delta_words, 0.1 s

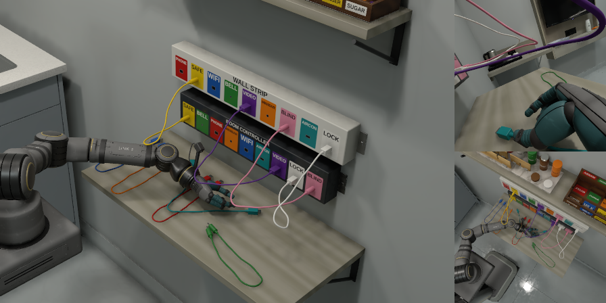R 46 1096 1417, 91 42 5, 6 0 -100, 14, tips 13 21 105, 13 59 106, 6 36 62. Base. Camera 1139, 2 55 83, 100 -3 0

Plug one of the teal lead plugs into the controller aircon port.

R left 1 down 2 near 2 cw 2 tipleft 1 close 1t500500500i500500500m500501500 B500500500
